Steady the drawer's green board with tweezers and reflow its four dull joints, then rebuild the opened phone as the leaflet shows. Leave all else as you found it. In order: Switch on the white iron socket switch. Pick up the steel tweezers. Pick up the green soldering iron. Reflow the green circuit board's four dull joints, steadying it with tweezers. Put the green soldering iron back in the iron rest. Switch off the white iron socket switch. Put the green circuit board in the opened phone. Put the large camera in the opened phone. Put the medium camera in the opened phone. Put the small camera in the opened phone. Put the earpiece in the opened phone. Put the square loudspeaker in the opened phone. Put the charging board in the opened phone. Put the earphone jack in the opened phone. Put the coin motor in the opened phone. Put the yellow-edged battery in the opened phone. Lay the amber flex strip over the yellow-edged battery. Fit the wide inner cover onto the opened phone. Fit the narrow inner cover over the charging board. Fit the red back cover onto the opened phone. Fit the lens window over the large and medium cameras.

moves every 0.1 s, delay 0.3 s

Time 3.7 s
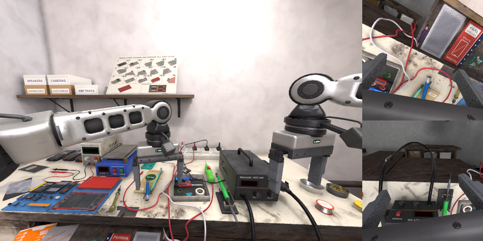C509 R566550314500600500402500478110e613504259 L484562331500600500402500478110e430518284 E488509

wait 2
R500500502501500501500
R500501505503501502500
R500501509506501502500
R499501512508502503500
R498501516510502505500
R498501519513502506500
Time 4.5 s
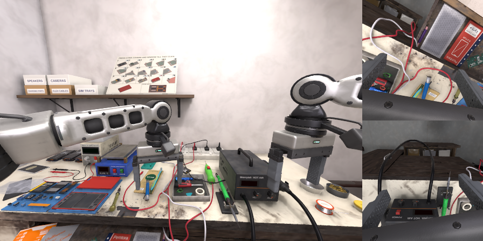C509 R566550315498600503402499479110e614505259 L484562331500600500402500478110e430518284 E488509

R497499522515502507500e508512495
R495496525517502508500e509513494
R494493528519502509500e509516496
R493490529520501511500e510520497
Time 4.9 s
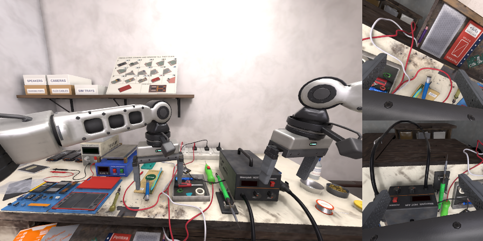C509 R566550322491598520402495481110e617509258 L484562331500600500402500478110e430518284 E488509

R491486530522500512500e511523497
R488481530524500513500e510524498
R486475529526499514500e509527500
R484470526527498514500e508527501
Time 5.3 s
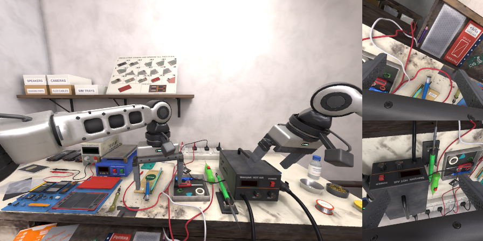C509 R563547335478586546403486481110e620515256 L484562331500600500402500478110e430518284 E488509

R482465522528496515500e506526502
R479462517528494515500e505526504
R478460511528492514500e504525505
R477461505528491512500e503522505
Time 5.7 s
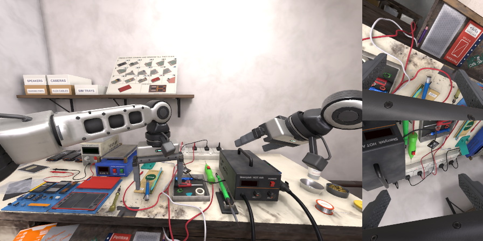C509 R556535347462556574408475471110e624526256 L484562331500600500402500478110e430518284 E488509

R476464498528490510500e501517505
R476471492526488508500e501512503
R477478487524487505500e500507502
R479486483522486502500e501503499
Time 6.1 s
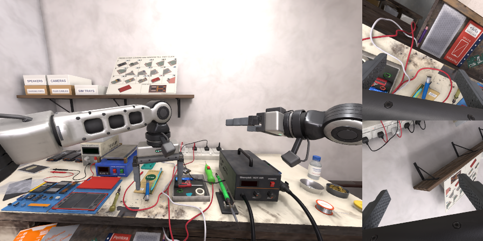C509 R547519350445513582418475449110e626536258 L484562331500600500402500478110e430518284 E488509

R479493479520485501500
R480496474520484500500e502504499
R479498468521482498500e501505501
R478499462523481496500e501505502
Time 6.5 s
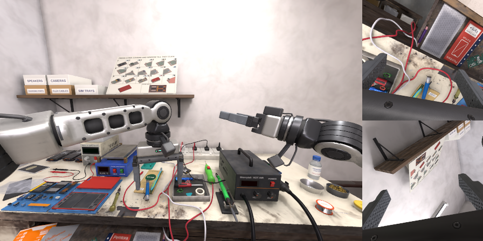C509 R537511344429483569432491428110e626539258 L484562331500600500402500478110e430518284 E488509

R478502458525480494500e500507506
R479504457527479492500
R481508459528480490500
R482513461528481488500e495509518
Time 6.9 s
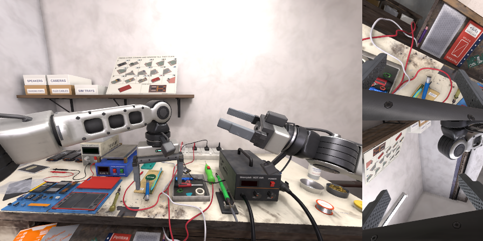C509 R528510329414468539454520414110e626541259 L484562331500600500402500478110e430518284 E488509

R483519464527482486500e494500517 Le499498500
R485526468527482483500e494496518 Le499499499
R487535468529481479500e492495520
R490544471530480475500e491492521 Le500499499
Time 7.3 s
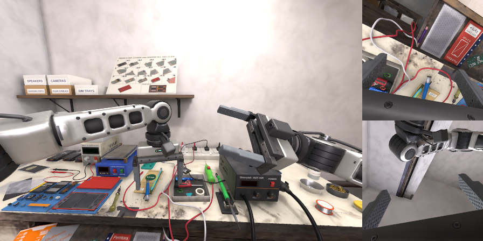C509 R520514312403474499485560421110e625546264 L484563331500600500402500478110e430518284 E488509

R497543482525483476500e491490517
R503542491522486476500e492489515
R508542497521488475500e493488513
R514540503519490475500e493487511
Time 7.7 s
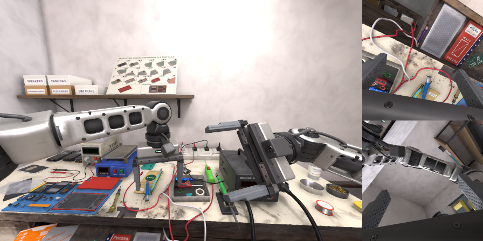C509 R516529301405509471523584451110e622544271 L484563331500600500402500478110e430517284 E488509

R519537508517492474500e493484509
R523532512517493474500e493484508
R525527516516495475500e493482506
R528522518514497475500e494484505
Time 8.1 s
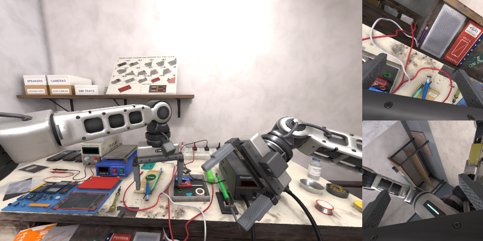C509 R520547300422552464560578483110e619539277 L484562331500600500402500478110e430517284 E488509

R530516519512498476500e495484503
R531512519511499478500e495483501
R530507518511500479500e496485500
R529503517510501481500e496487500
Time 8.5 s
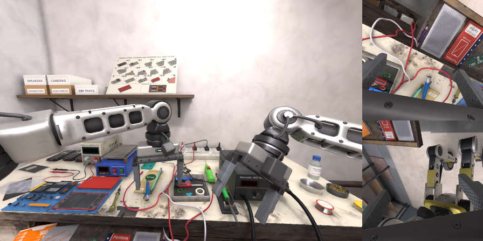C509 R532557307450583475585552503110e616531280 L484562331500600500402500478110e430517284 E488509

R527500515508502483500e496489500
R524498513507502485500e496489499
R521496511506502487500e497490499
R519496509505502489500e497492499
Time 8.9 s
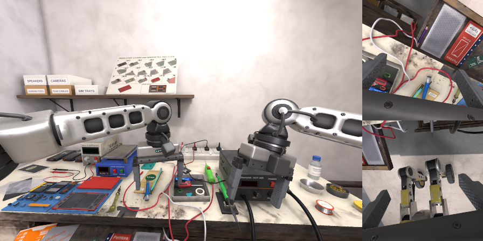C509 R545560315477597489597524508110e614525280 L484562331500600500402500478110e430517284 E488509

R515496507504502491500e498493499
R510497505503502494500
R506498503502501496500
R503500501
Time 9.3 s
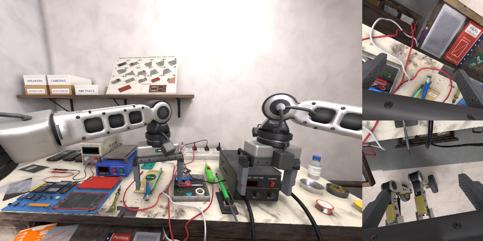C509 R554558320495600498600505506110e613521279 L484562331500600500402500478110e430517284 E488509

hold
hold
hold
B500500505
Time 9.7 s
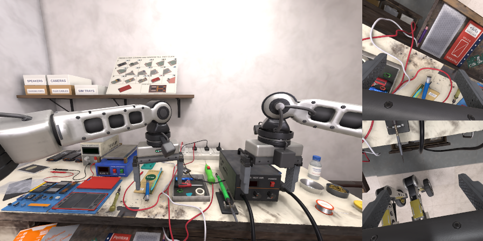C509 R556558321500600500600500505110e613520279 L484562331500600500402500478110e430517284 E488509

B500500512
B500500521
B500500529
L499500500 B500500536
R499500501 B500500543
